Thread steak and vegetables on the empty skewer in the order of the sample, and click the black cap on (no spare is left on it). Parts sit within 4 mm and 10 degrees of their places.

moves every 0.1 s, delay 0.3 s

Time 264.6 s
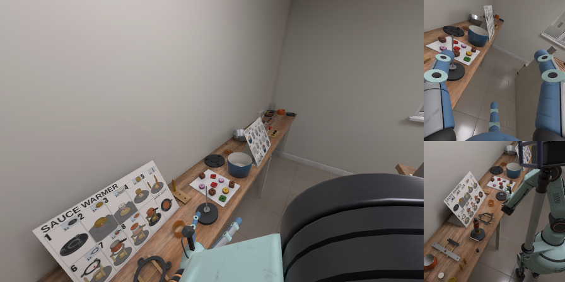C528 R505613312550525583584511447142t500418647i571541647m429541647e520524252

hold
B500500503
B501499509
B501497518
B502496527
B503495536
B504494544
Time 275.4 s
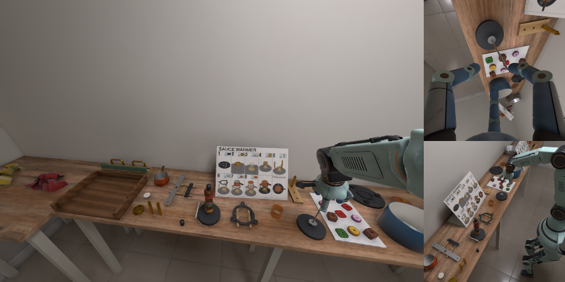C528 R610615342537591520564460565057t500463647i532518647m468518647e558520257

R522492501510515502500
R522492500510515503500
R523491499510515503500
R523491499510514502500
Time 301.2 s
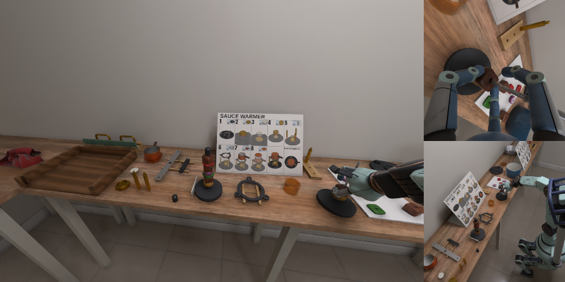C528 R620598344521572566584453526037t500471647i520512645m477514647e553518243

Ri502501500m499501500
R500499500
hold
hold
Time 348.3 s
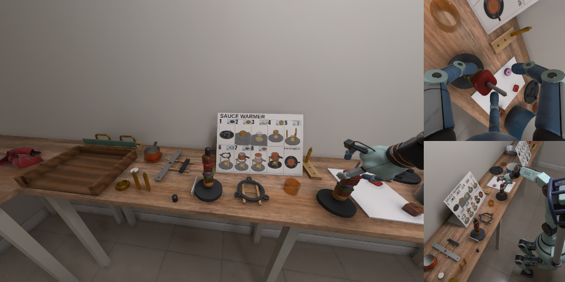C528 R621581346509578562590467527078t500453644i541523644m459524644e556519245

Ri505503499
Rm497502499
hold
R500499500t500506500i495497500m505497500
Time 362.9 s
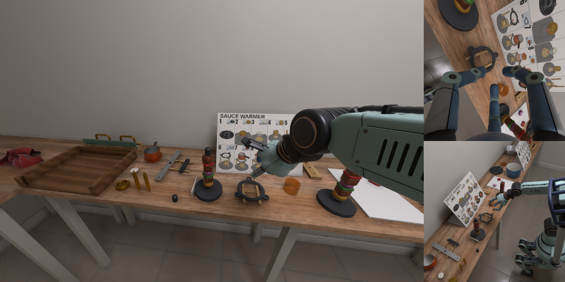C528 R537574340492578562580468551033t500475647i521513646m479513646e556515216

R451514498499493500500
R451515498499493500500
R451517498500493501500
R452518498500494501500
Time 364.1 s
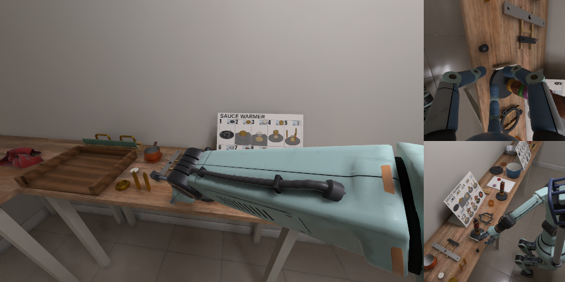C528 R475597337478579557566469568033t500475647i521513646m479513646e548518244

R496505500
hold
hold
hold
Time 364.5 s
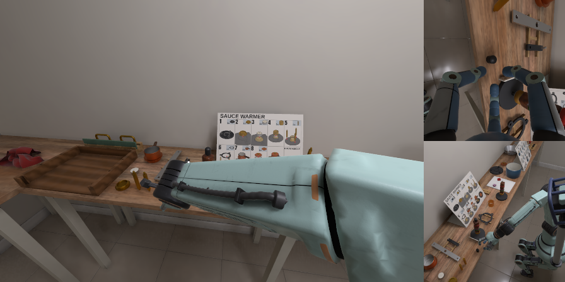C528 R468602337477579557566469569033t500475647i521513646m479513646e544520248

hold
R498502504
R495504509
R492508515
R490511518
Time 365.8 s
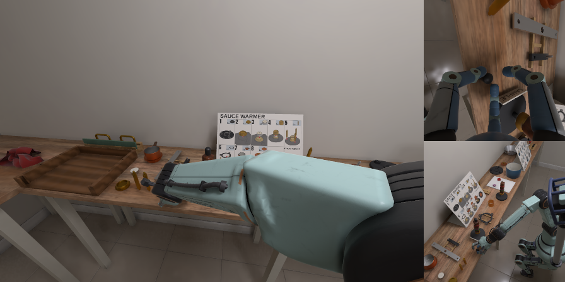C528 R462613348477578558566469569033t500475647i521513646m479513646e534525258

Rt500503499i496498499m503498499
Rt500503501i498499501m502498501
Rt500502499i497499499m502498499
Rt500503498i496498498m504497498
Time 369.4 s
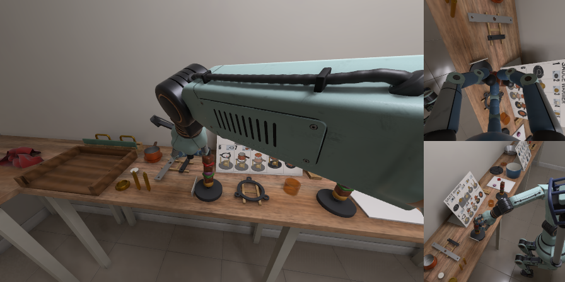C528 R484560346488578561578469555019t500481646i512507644m483510646e550518243

R551500496500511499500
R550500495500511499500
R550500495500511499500
R550500496499510500500
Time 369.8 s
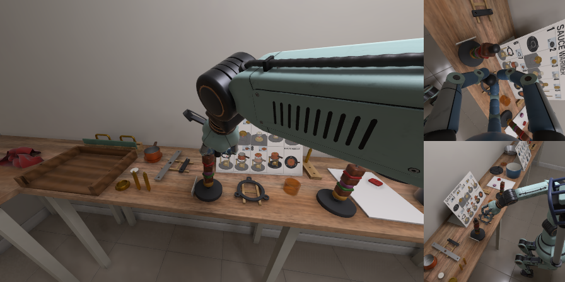C528 R506558344498578562586469542019t500481646i512507644m483510646e557516233

R551500496499511500500
R551500496500511499500
R550500495500511499500
R550500496500511499500
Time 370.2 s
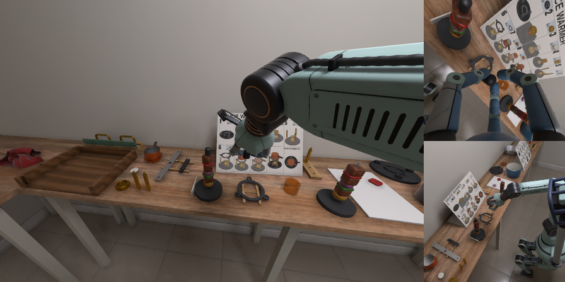C528 R529558342507578562591469528019t500481646i512507644m483510646e560515224

R551500496500511499500
R550501496500510499500
R550500496500510499500
R550500496500510499500
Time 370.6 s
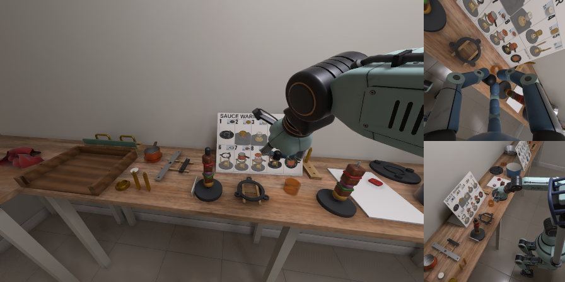C528 R552558340517578560594469513019t500481646i512507644m483510646e556515217

R550500497500509499500
R551500497499508499500
R551500496499506500500
R549500496500505500500
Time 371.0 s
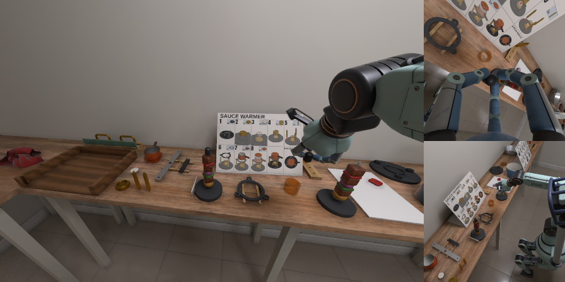C528 R574558338526578557595469499019t500481646i512507644m483510646e549515216

R545500497
R539501498500502499500
R533500498
R526500498500501499500
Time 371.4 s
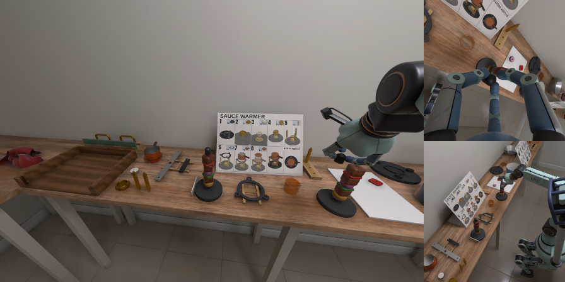C528 R596558336531579554595470490019t500481646i512507644m483510646e544515222

R518500498
R512500499
R506500499
hold
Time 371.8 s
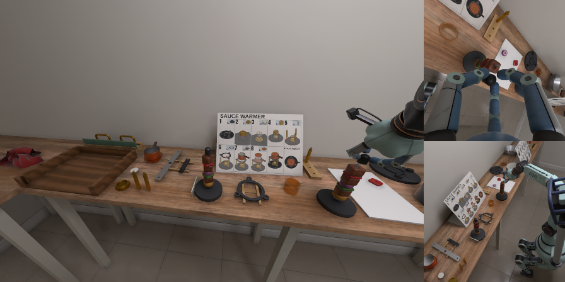C528 R611558335532579553594469488019t500481646i512507644m483510646e544516229

R500500500
hold
hold
hold
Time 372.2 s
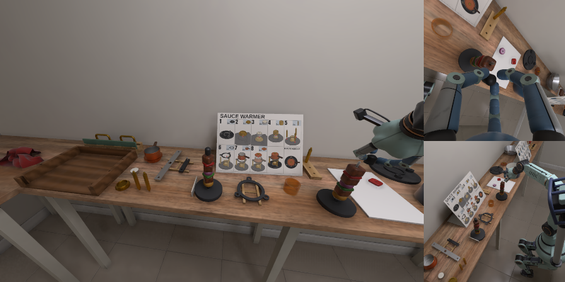C528 R615558335533578553594469488019t500481646i512507644m483510646e544516230

R503501505t500506498i497498498m507492496
R506502511t500507497i495497497m508491495
R509504516t500508497i495496497m509491495
R510505517
R508507515i498499499
R506508511500500500500
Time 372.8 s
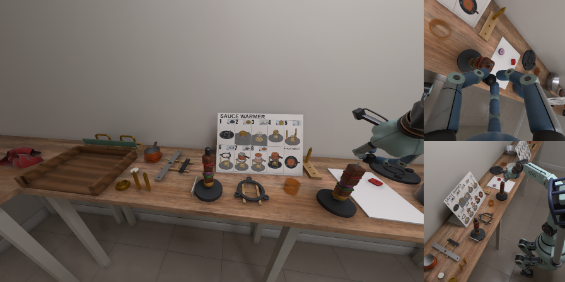C528 R616559337533578553594469488016t500481646i509506643m484510646e546516232

R503508506t500506498i502501502m504493497
R501509502
R500508500
R500507499
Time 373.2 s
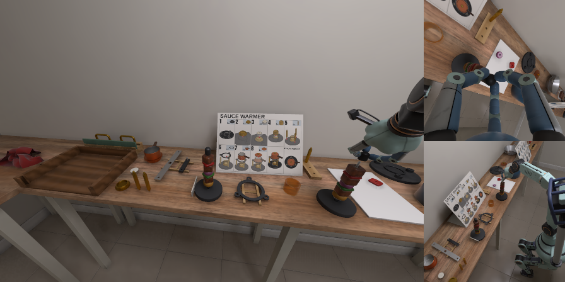C528 R620561343533579553594469488015t500481646i508505642m484510646e550517238

R500506500
R500506500
R500506500i499500499
R500505500
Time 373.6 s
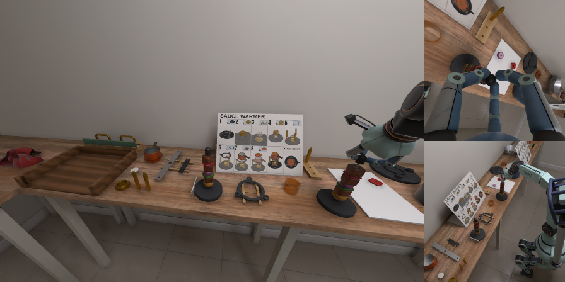C528 R620565344533578553594469488016t500481647i509505644m484510646e550517238

R500504500m506492496
R500506500t500507497i498499499m507491496
R500507500t500508497m507490496
R501508500i497498498m507489496
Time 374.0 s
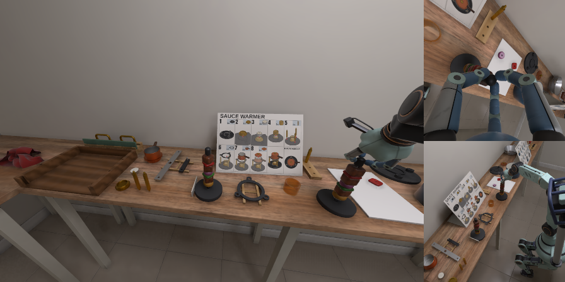C528 R620567344533578553594469488016t500482646i509505643m484510646e550517238

hold
hold
hold
R501503500
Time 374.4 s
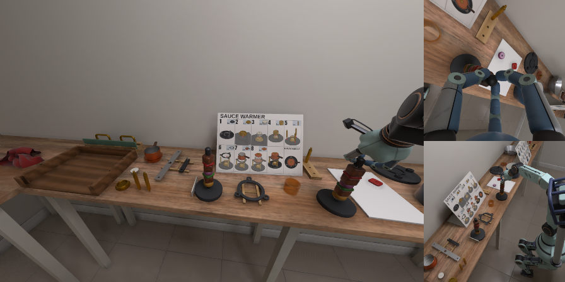C528 R620568344533578553594469488015t500483646i509506643m485511645e550517238

R501500500
R501498500
R500497500
hold
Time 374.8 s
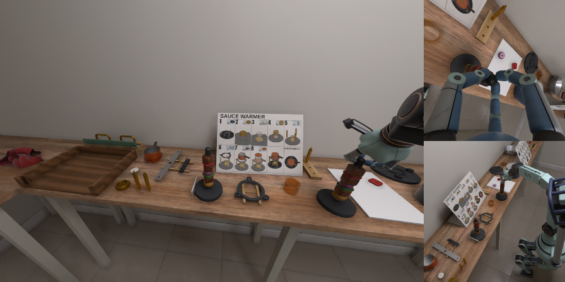C528 R620568344533578553594469488015t500482646i509506643m485511646e550517238

R500498500t500506497i502502501m504491496
Rt500507497i501501501m506491496
Rt500508496i499499500m507491495
Rt500509496i497498499m508490495
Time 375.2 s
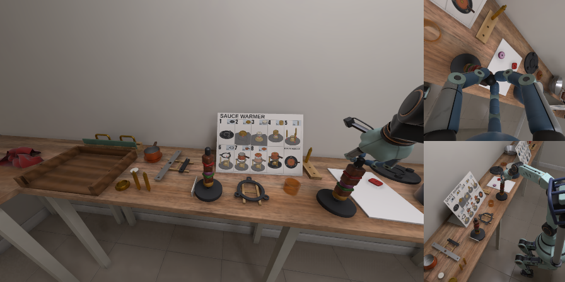C528 R620567344533579553594469488015t500481647i508504642m484510646e550517238

hold
hold
R500500499t500504498i500500499m504495497
Rt500501500i501500500m501500500
Rt500498500i502501500m498501500
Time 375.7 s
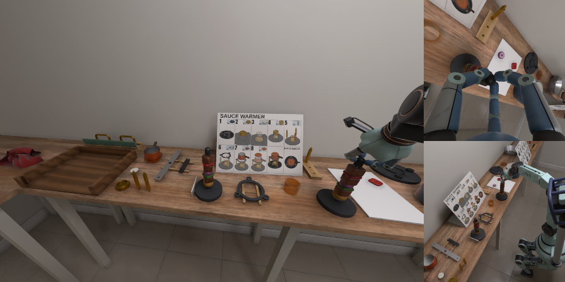C528 R620567344533578553594469488015t500481647i507504642m483509646e550517239

Rt500496500i504502501m496502500
R500501500t500496500i504503501m496502500
Rt500497500
Ri506504502
Ri507504502
Ri507504503
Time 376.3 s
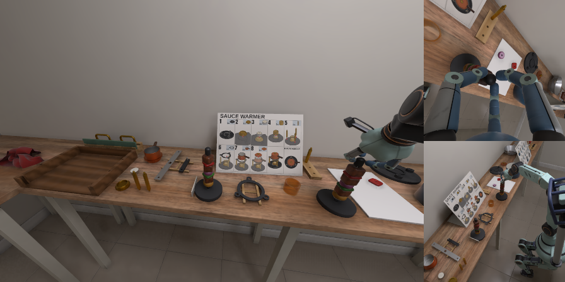C528 R620567344533578553594469488023t500477647i511506643m480511646e550517238

Rt500496500i509505502m496502500
hold
hold
hold
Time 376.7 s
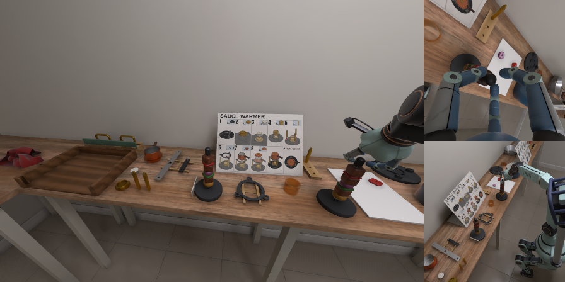C528 R620567344533578553594469488030t500476647i517510645m479512647e550517239

R500499500t500495500i505503500m496503500
R500495500t500487500i512507500m489506500
R500489500i511506500m490506500
R499482499
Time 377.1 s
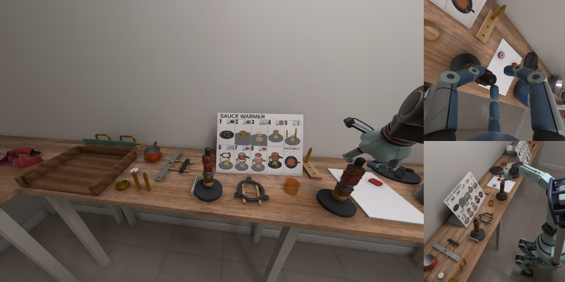C528 R620567344533578553594469488041t500472647i524514647m475514647e550517239

R498476497
R494474490
R489475481
R483480473
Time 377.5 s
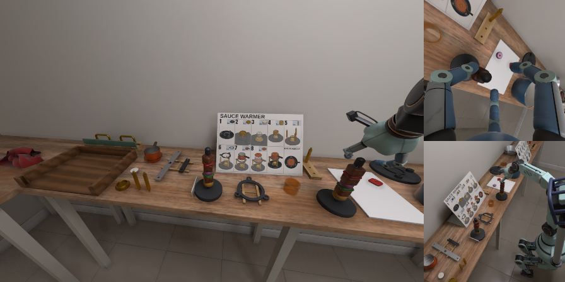C528 R620561343533578553594469488065t500459647i535520647m465520647e550517238

R481486470
R482492470
R484495473
R486497478
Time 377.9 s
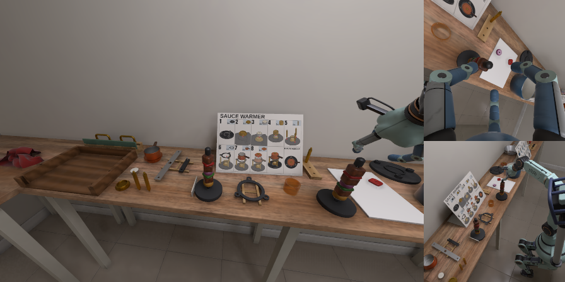C528 R614551334533578553594469488066t500459647i536521647m465521647e545516232

R489498483
R492498488
R495498492
R498499496
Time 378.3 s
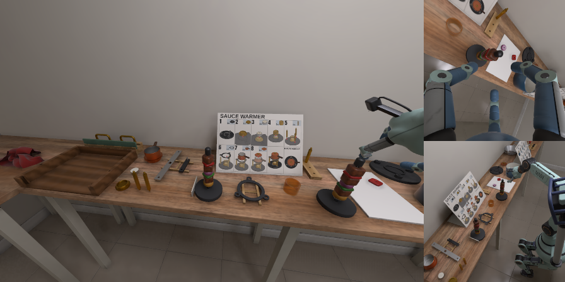C528 R607549323533578553594469488066t500459647i536521647m465521647e537516222

hold
hold
hold
hold
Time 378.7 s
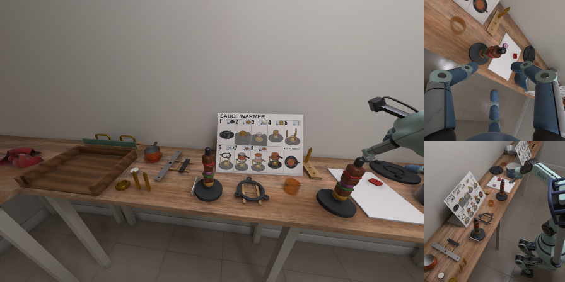C528 R606548320533578553594469488066t500459647i536521647m465521647e534517218

hold
hold
hold
hold
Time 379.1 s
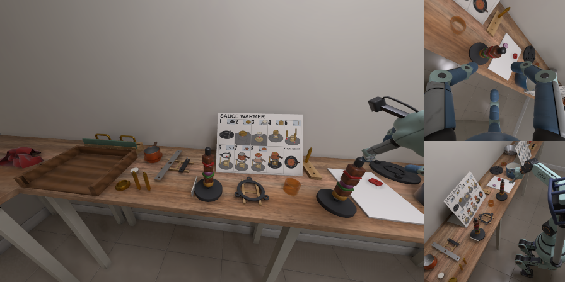C528 R606548320533578553594469488066t500459647i536521647m465521647e534517218

hold
hold
hold
hold
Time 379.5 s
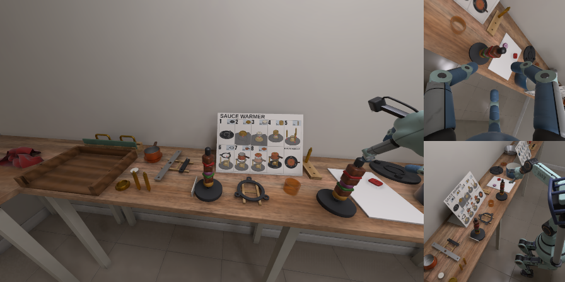C528 R606548320533578553594469488066t500459647i536521647m465521647e534517218

done
